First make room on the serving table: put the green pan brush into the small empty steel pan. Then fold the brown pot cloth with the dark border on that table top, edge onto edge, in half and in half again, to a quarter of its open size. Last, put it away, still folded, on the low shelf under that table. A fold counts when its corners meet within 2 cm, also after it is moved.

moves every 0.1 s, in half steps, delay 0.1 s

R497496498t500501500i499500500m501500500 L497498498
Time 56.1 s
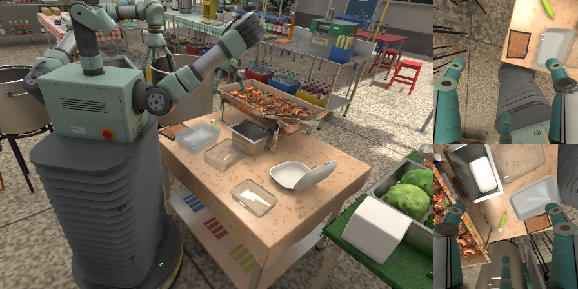C534 R516609536500600500401500511142t500418647i571541647m429541647e527535467 L432594557500600500599500489142t500582647i571459647m429459647e364545541

R500502490505500504500t500509500i492496500m508496500
R505508481511498508500t500512500i490494500m510494500
R509520469519498515500t500511500i491494500m509494500
R512528464525496519500t500508499i491495499m509495499
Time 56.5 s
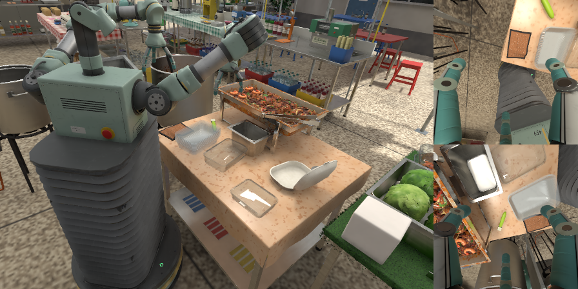C534 R516610534497600504401497511128t500428647i562536647m438536647e529537465 L432594557500600500599500489142t500582647i571459647m429459647e364545541

R509534464530496523500t500506500i491495500m509495500
R507538470533496525500t500505500i491495500m509495500
R502544481533496525500t500506500i490494500m510494500
R498548493535494524500t500507500i490494500m510494500e540622437
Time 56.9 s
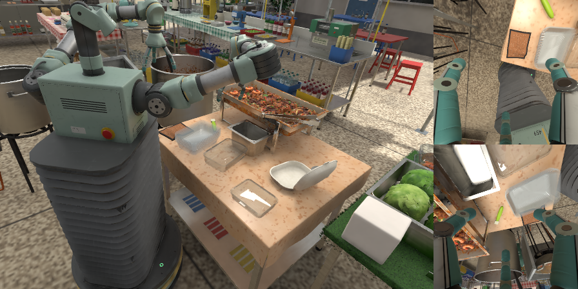C534 R518616529483596522402481507107t500436647i552530647m448530647e539553449 L433594556500600500599500489142t500582647i571459647m429459647e364546541

R490558510533492523500t500508500i490494500m510494500
R483572532533492520500t500508500i490494500m510494500
R476584552526492515500t500508500i490494500m510494500
R471588568517492508500t500508500i490494500m510494500
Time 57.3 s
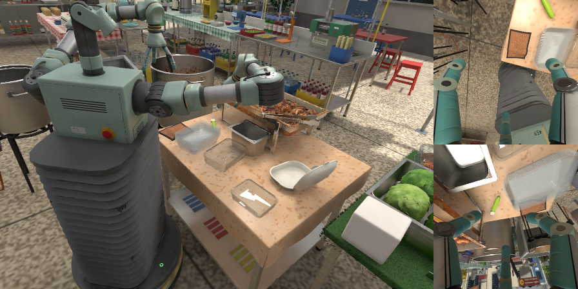C534 R516627533469587539405468497082t500445647i540523647m460523647e545571440 L432594556500600500599500489142t500582647i571459647m429459647e364546541

R471584574504492498500t500508500i489494500m511494500e516674588
R471576574494494491500t500511500i491495500m506497500e498696614
R472568577488496483500t500512500i495497500m505497500e481672627
R469566577480496477500t500512500i497498500m503498500
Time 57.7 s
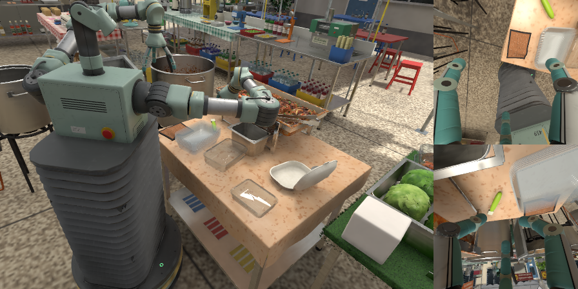C534 R512642545468586539406468492058t500457647i529517647m470517647e548597452 L433594557500600500599500489142t500582647i571459647m429459647e364545541

R465568579473494472500t500502499i498499499m502498499
R467568576469494471500t500506498i490494496m511493496
R471568568467494470500t500505500i499500500m501499500
R477568560467494470500t500507499i493496498m507496498
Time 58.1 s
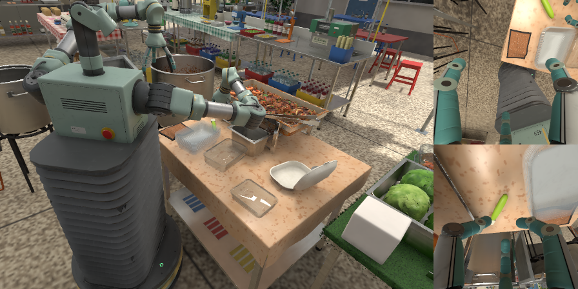C534 R507655558480595524402481492043t500465646i523513645m476513645e542615476 L432594557500600500599500489142t500582647i571459647m429459647e364545541

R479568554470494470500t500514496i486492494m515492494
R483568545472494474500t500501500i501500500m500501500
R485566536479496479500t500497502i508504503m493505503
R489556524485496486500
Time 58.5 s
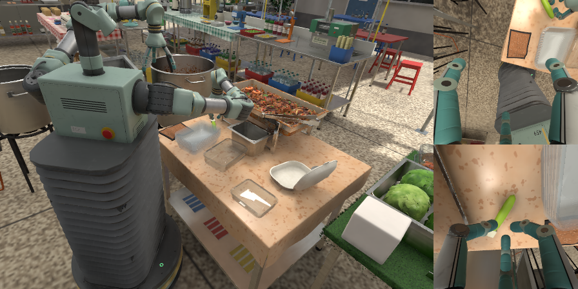C534 R504668567495600505401495491028t500474644i517510643m483510643e532617497 L432594557500600500599500489142t500582647i571459647m429459647e364545541

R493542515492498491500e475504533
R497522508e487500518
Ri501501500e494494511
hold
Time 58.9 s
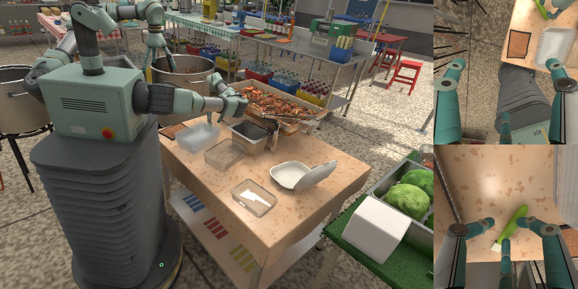C534 R504675570500600500401500490045t500469647i526515647m474516647e527618504 L432594557500600500599500489142t500582647i571459647m429459647e364545541

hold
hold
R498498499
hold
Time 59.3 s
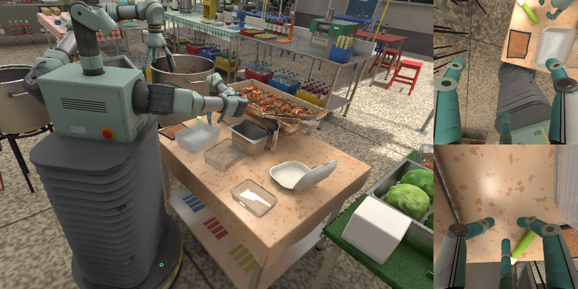C534 R504675570500600500401500490046t500469647i527515647m474516647e527617504 L432594557500600500599500489142t500582647i571459647m429459647e364545541

R494498498500498500500
R480496503500496500500
R463496509500492500500
R443496515501490498500
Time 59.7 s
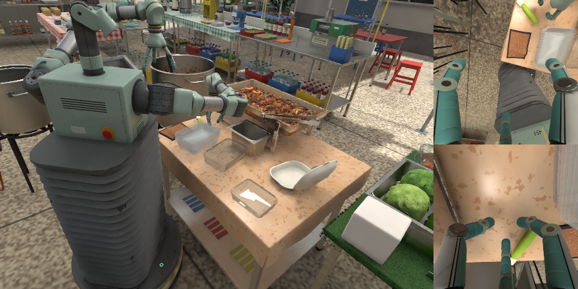C534 R502675571500600500401500488046t500469647i527515647m474516647e527617504 L432594557500600500599500489142t500582647i571459647m429459647e364545541

R435500516501488498500
R435504516500488500500
R445510513500490500500
R464516508
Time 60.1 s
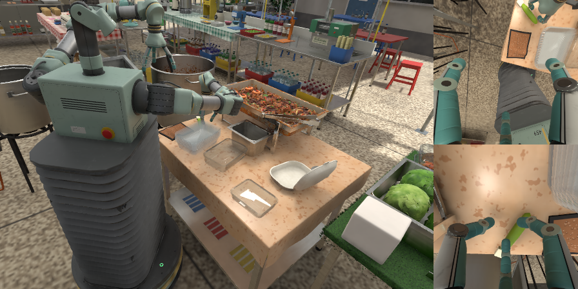C534 R492676574500600500402500481046t500469647i527515647m474516647e522618509 L432594557500600500599500489142t500582647i571459647m429459647e364545541

R482516501500496500500
R494512498
Rm498501501
L498498499
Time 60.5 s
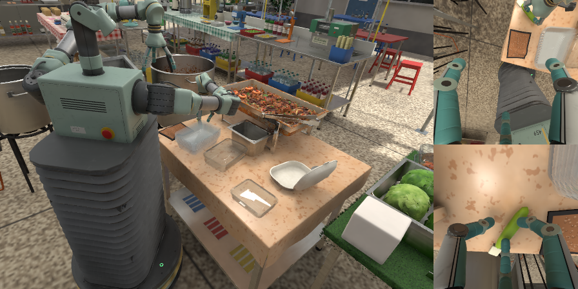C534 R488678575500600501402500479044t500469647i527515647m475514646e520620512 L432594556500600500599500489142t500582647i571459647m429459647e364545541

Rm497503502
hold
Rm496504502
R501498496
R500486497m495504502
R494474498
